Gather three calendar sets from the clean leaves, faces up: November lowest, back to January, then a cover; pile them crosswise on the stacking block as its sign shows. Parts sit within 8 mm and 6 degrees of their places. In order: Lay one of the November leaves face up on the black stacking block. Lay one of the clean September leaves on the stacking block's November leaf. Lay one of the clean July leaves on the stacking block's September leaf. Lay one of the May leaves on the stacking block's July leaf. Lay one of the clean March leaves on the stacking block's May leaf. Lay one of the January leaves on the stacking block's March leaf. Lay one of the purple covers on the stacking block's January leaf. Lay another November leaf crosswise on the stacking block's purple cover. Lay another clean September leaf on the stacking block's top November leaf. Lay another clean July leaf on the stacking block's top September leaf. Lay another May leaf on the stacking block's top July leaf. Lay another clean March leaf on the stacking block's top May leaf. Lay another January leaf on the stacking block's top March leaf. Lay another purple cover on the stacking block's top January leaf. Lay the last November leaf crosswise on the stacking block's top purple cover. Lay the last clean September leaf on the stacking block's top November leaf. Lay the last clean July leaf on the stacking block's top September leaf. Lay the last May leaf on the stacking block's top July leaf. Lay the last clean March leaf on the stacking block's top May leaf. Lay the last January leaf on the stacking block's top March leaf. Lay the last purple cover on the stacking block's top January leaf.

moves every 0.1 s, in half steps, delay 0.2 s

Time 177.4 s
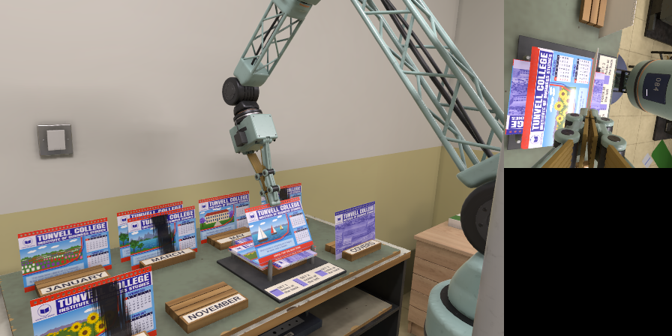C512 R516574501529588464556453432000e550418469

hold
hold
hold
hold
hold
R495506504
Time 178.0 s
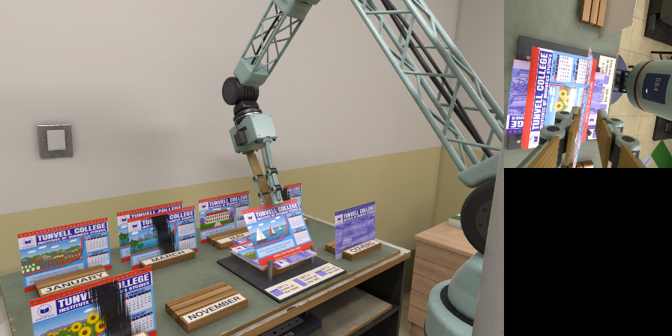C512 R516574501529588464556453432026e550418469

R489516512
R482530522
R477546530
R476558532
R478564529
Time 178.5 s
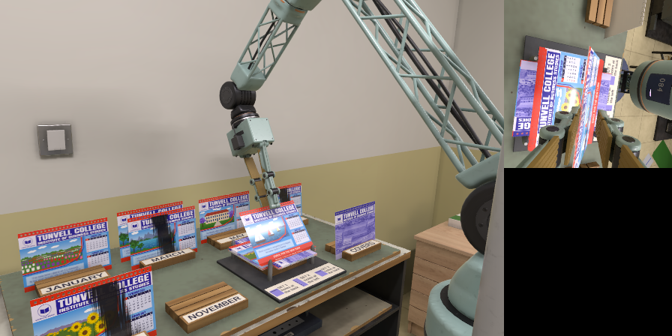C512 R513579505530588464556453432026e546423474

R481564524
R484562520
R487552515
R490538510
R493528510
